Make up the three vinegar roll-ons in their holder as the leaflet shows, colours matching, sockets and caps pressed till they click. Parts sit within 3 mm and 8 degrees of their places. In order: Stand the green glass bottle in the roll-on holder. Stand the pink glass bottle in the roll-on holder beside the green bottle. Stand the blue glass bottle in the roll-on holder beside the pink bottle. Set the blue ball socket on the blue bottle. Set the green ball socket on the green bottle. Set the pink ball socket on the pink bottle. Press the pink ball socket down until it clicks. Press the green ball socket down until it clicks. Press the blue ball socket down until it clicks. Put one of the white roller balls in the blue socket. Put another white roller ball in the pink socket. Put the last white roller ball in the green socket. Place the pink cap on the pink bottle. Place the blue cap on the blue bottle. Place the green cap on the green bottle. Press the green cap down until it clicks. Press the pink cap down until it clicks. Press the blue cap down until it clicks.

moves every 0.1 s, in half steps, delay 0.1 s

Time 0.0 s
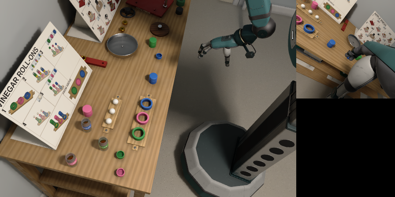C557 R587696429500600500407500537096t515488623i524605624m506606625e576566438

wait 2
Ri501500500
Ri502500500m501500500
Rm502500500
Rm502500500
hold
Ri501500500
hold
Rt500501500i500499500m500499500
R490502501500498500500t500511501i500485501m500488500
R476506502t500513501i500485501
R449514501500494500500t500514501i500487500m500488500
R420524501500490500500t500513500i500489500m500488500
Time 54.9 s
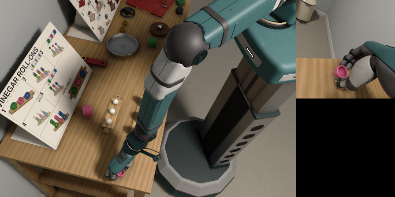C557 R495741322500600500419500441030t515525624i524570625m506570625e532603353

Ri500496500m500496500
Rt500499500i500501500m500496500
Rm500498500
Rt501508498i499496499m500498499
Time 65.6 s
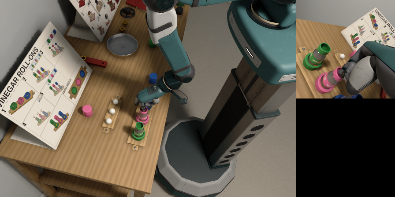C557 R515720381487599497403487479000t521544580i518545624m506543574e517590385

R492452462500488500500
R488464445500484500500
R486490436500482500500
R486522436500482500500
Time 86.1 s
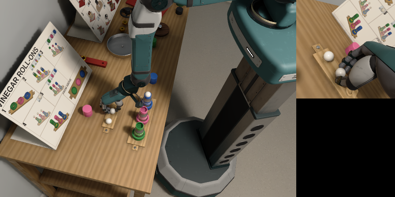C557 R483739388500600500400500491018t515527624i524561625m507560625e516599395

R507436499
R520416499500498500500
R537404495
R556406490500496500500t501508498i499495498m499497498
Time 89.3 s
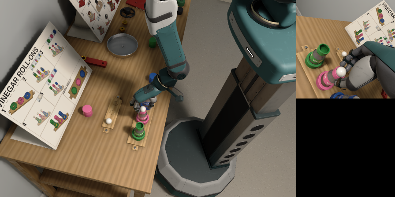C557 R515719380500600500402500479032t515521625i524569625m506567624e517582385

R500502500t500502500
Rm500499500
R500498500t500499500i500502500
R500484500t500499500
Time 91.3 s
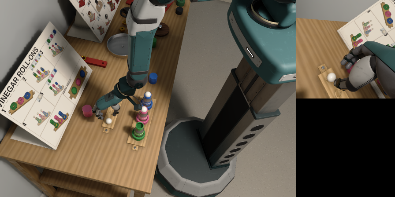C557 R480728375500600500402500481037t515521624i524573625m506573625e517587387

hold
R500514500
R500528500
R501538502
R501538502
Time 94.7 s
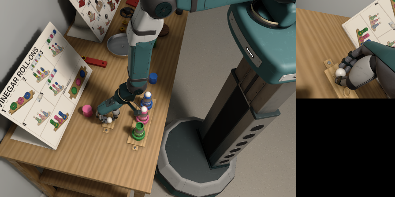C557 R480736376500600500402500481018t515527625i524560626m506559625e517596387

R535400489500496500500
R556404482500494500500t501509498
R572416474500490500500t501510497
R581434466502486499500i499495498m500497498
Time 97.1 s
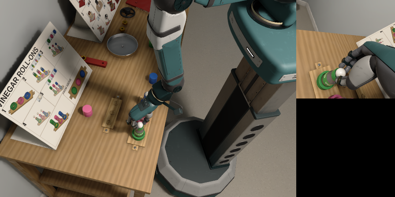C557 R511719362500600500407500462018t515527624i524561625m506560625e522580371

Rt500499500i500501500m500501500
Rt500497500i500503500m500504500
Rt500495500i500505500m500506500
Rt500493500i500510500m500512501
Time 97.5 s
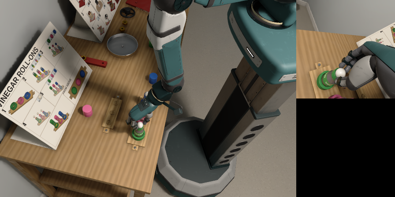C557 R511719362500600500407500462022t515524624i524563626m506561624e522580371

Rt500498500i500508500m500513501
Rt500501500m500512501
R500500500t500498500i500505500m500512501
R500486500t500493500i500509500m500510500
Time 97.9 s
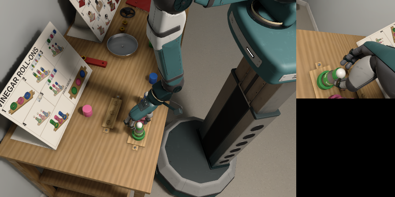C557 R511719362500600500407500462037t515521625i524572626m506575625e522580371

R498470501m500504500
R485450507500502500500
R469438516500506500500m500498500
R444434526500512500500
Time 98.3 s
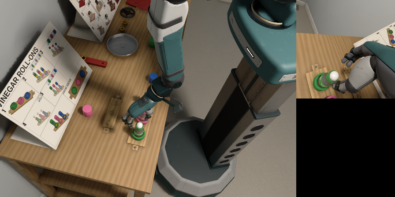C557 R510712363500600500407500463051t515514625i524580626m506581625e522574372

R421442537500516500500
R405460545500520500500
R398480549500520500500
R395500549502518499500
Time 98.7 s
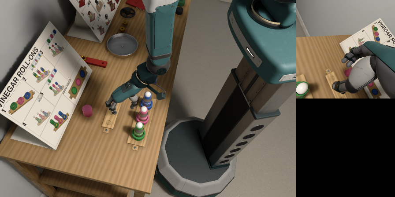C557 R493702370500600500403500475051t515514624i524580626m506580625e523562381

R395516546502516499500
R398534546500514500500
R404546544501512502500
R415554539501510502500
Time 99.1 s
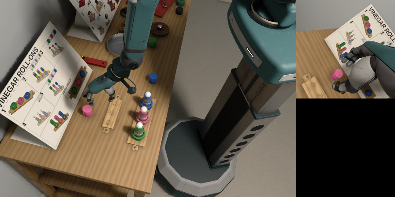C557 R472706380501600500401501485051t515514624i524580626m506580625e519566390

R429558533500508503500
R447554524500506503500
R462546516500504500500
R478534511500502500500
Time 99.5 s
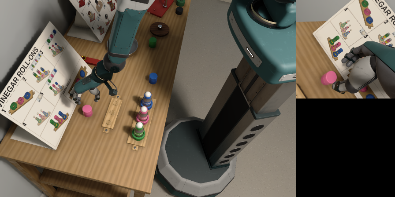C557 R459717385501600500400501491051t515514624i524580626m506580625e516580395

R489522506
R497510503
hold
hold
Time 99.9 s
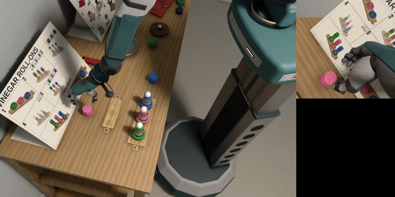C557 R456722387501600500400501491051t515514624i524580626m506580625e516586396

hold
R500518500
R500538500
R500552500
R500552500
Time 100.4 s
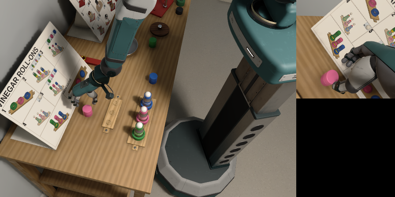C557 R456725387501600500400501491051t515514625i524580626m506580625e516590396

R501548502
R501538502t500501500i500499500
R500526500t500506500i499497500m500497500
R500516500t500501500i500499500m500499500
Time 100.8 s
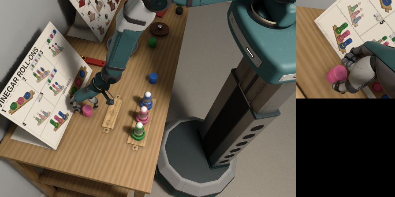C557 R456735387501600500400501491051t515514624i524580626m506580625e516600396

Ri500499500m500499500
hold
hold
Rt500505500i500494500m500495500
Rt500505500
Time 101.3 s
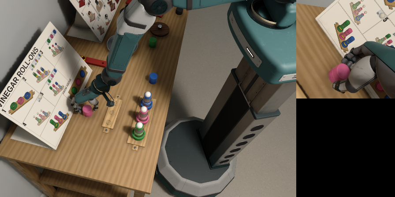C557 R456737387501600500400501491048t515515624i524578626m506578625e517602396

Rt500505500i500494500m500495500
Rt500504500i500494500m500495500
Rt500504500i500494500m500495500
Rt500501500i500499500m500495500
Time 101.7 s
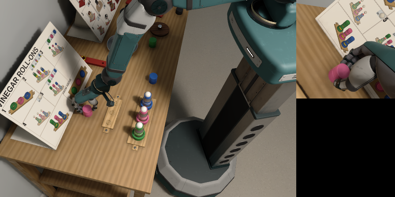C557 R456737387501600500400501491036t515521625i524571626m506572625e517602396

Rt500499500m500495500
Rt500504499i499496499m500499499
Rt501513497i499492498m500497498
Rt501518496i499491498m500495498
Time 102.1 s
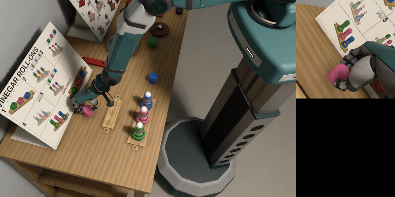C557 R456737387501600500400501491034t515520625i524569626m506568626e517602396

Rt501516497
Ri499491498m500494498
Rt502515497
Rt502516497
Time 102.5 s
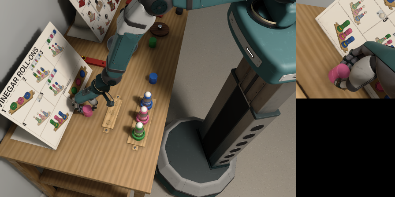C557 R456737387501600500400501491031t514522624i524569626m507569625e517602396

Ri499490498
R500494500t502517496m499493498
R500482500
R504458499
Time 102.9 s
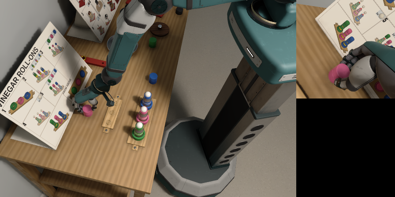C557 R456736387500600500400500491031t515522624i524569626m506568625e517602396

R512432498t502518496i498489497
R527416495t502519495m500492497
R543410493500498500500t503520495i498488497
R559416493500496500500
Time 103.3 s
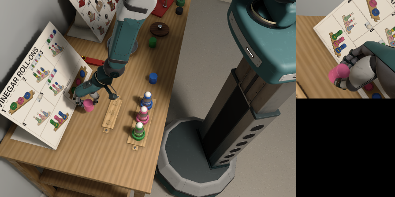C557 R460722386500600500400500491031t515523624i524569626m506568625e516588395

R572424492
R580434493500496497500
R587442492500496497500
R595452492500496500500
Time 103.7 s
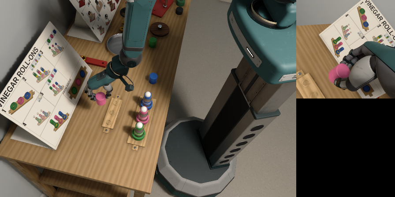C557 R475707384500600500401500488031t515522624i524569626m506568625e518569394

R600462492500494500500
R602476491502494499500
R602490491500494497500
R599506491499494498500
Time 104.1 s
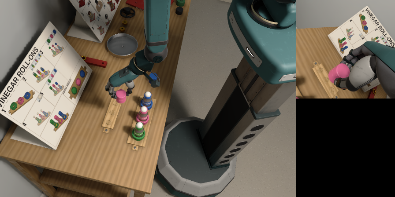C557 R495700383500600500401500484031t515522624i524569626m506568625e521559391

R589518491500494500500
R572526492500494500500
R552530493502494499500
R533528496
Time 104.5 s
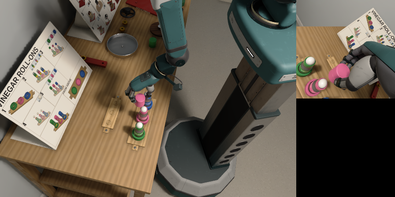C557 R512703381500600500402500480031t515522624i524569626m506568625e520564387

R516522497
R506514498499500498500
hold
R500500500500500500500
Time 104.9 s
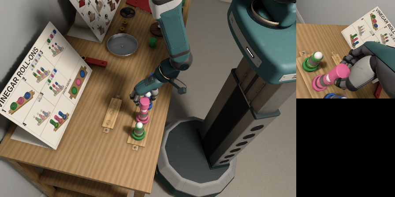C557 R515707381501600500402501479031t515522624i524569626m506568625e519569385

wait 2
R501510502497502500500
R501520502497506500500
R501528502496506498500t501520495m500493498
R501528502497506500500
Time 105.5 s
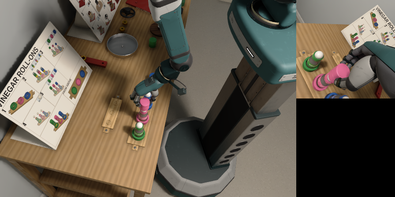C557 R516709381501600499402500481031t515522624i524569626m506568625e519572385

R501528502497504500500
R500526500
R500526500
R500522500
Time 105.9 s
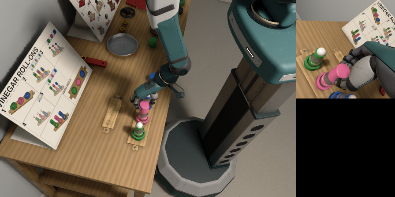C557 R516715381501600497401500484031t514523624i524569626m506568625e518578386

R498516501
hold
R500504500
hold
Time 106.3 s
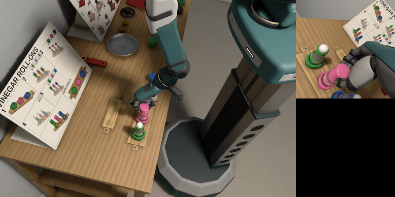C557 R516718381501600497401500484031t514523624i524569626m506568625e517582386

hold
hold
Rt502515497i499491498m500494498
Rt501505499i500497499m500498499
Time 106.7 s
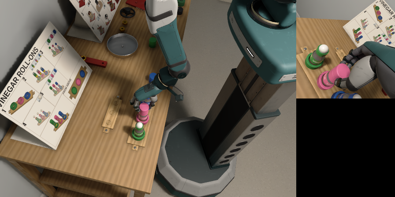C557 R516718381501600497401500484031t514523624i524569626m506568625e517582385

Rt500499500i500501500m500501500
Rt500497500i500503500m500503500
Rt500495500i500505500m500505500
Rt500492500i499510500m500510500
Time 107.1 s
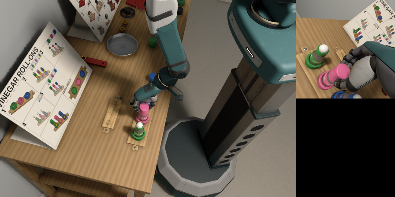C557 R516719381501600497401500484036t514520624i524571626m506571625e517582385

Rt501495500i500507500m500507500
Rt501498500
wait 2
R500496500t500499500i500501500m500502500
R500484500
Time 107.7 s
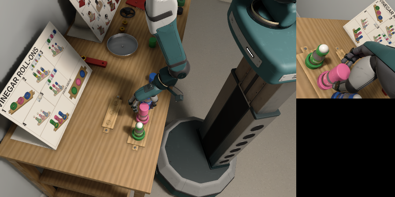C557 R516719381501600497401500484049t515515624i524579626m506578625e517582385

R501470502
R502460509500502500500
R504454520500506500500
R510446546500514500500
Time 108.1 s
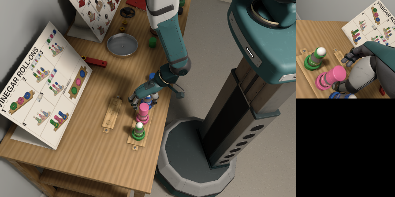C557 R516713381501600497401500484051t515514624i524580626m507580625e518576386

R515442571500522500500
R518454594501528502500
R521472607503532500500
R525496612502536499500
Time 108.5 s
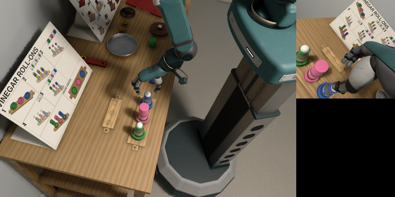C557 R518703394500600497400500498051t515514624i524580626m506580625e518567398

R524516610502536499500
R523534609504536499500
R522546604504534499500
R520556593503530500500
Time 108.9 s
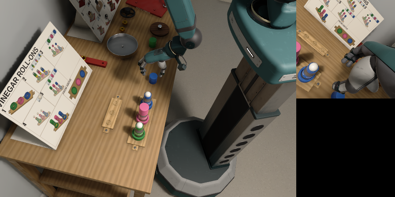C557 R523705416500600498403500523051t515514624i524580626m506580625e519571421

R516560578503526500500
R511554561502520499500
R510546544502514499500
R505534525
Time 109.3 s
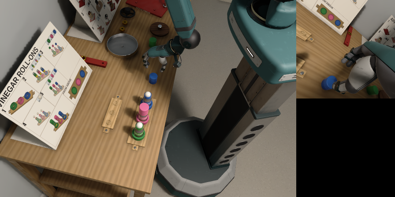C557 R527716432500600499409500541051t515514624i524580626m506580625e523582437

R503524510
hold
hold
hold
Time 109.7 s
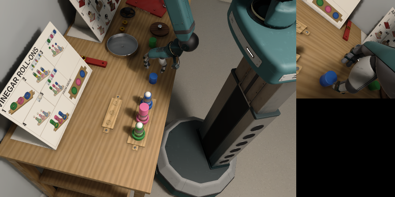C557 R527722435500600500410500544051t515514624i524580626m506580625e524588441

hold
R500518503500502500500
R500538503
R501550502
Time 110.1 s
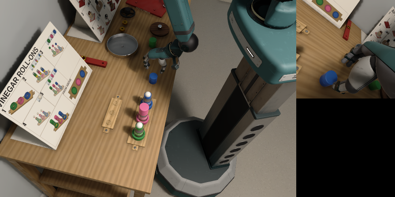C557 R527724435500600500410500544051t515514624i524580626m506580625e524589441

R500552500
R500548500
R500540500t500501500i500499500
R500526500t501506500i499497500m500498500
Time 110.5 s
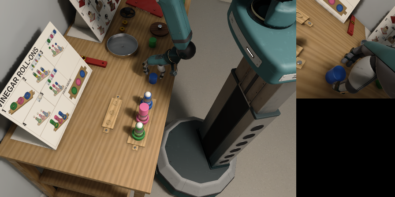C557 R527734435500600500410500544051t515514624i524580626m506580625e525599441

R500514500t500501500i500499500m500500501
R500506500t500506500i500497500m500497500
Rt500499500i500501500m500499500
Rt500498500i500501500
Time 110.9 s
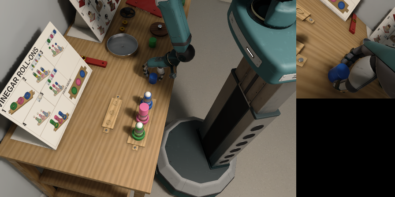C557 R527737435500600500410500544045t515518624i524577626m506578625e525602440

Rt500504500i500494500m500495500
Rt500505500i500494500
Ri500494500m500495500
Rt500504500i500493500m500495500
Rt500504500m500495500
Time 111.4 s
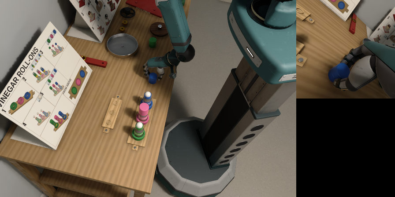C557 R527737435500600500410500544037t515521624i524572626m506573625e525602441

Rt500499500i500499499m500495500
Rm500495500
Rt500503499i499496499m500499500
Rt501512498i499492499m500498499
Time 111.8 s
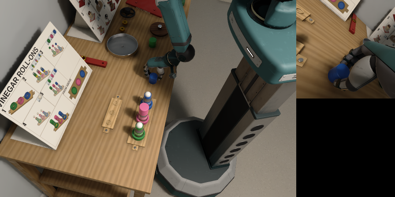C557 R527737435500600500410500544035t515519625i524570625m506568626e525602441

Rt501518497i499490499m500496498
Rm500495498
Ri499491498
Rt502515497m500494498
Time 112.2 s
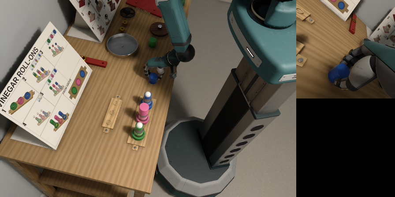C557 R527737435500600500410500545031t514522625i524569626m506568625e525602441

hold
hold
R500488500
R499470498
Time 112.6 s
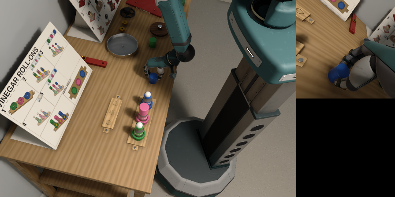C557 R527737435500600500410500545031t514522625i525569626m507568625e525602440

R495442491500496500500
R492420484500494500500
R485406473500490500500
R484404462500486500500t503517496i498490497
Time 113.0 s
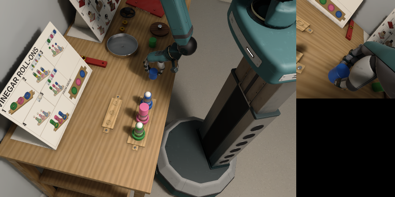C557 R526724433500600500409500542031t514522625i525569626m507568625e523592439

R484410446500480500500t503519495i498489497m499493497
R485418432500476500500t503521495i498488497m499492497
R486436418500472500500i498487497
R489456408500468500500
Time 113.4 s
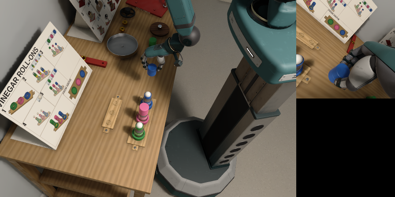C557 R523706422500600500404500528031t515523624i524569626m506568625e521573429

R489484408500468500500
R488504414500470500500
R491518430499476498500
R492522447499482498500
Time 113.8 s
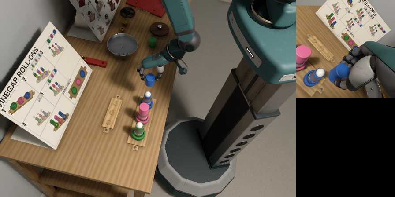C557 R520703404500600501400500506031t515522624i524569626m506568625e518568410

R496522470
R498518486498496501500
R499510496
hold
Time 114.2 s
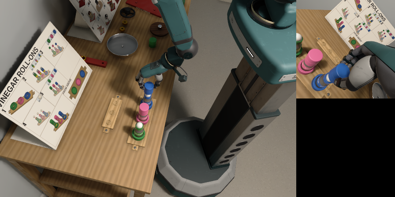C557 R520707399500600500400500500031t515522624i524569626m506568625e517572403

hold
R503510500497502500500
R504520502496506501500
R503526503496508501500
R498526501496508501500
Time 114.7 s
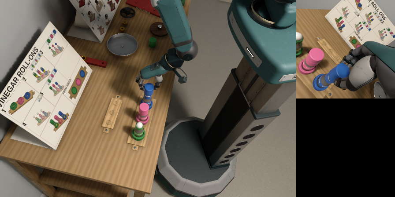C557 R520709399500600499400500502031t515522624i524569626m506568625e516575403

R500528500
R502528499
R500526500
R500522500
